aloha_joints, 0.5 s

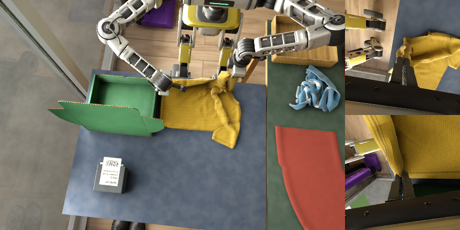R joints 89 45 -108 104 105 -85 -34, 346 -191 40, -40 0 -92, 92 0 -40, 4. L joints 118 35 -113 126 -75 72 -6, 327 104 154, 0 -1 -100, 100 -1 0, 4. Torso joints 379. Base. Camera 863 -106 1220, -29 -3 -96, -10 100 0
[2.066, 0.607, -1.978, 2.202, -1.301, 1.249, -0.109, 0.03, 1.548, 0.782, -1.880, 1.811, 1.829, -1.479, -0.596, 0.03, 0.379, 0.000, 0.000, 0.000]

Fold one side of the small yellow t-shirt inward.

[2.063, 0.606, -1.978, 2.189, -1.297, 1.253, -0.116, 0.01, 1.541, 0.770, -1.877, 1.784, 1.837, -1.484, -0.613, 0.01, 0.379, 0.000, 0.000, 0.000]
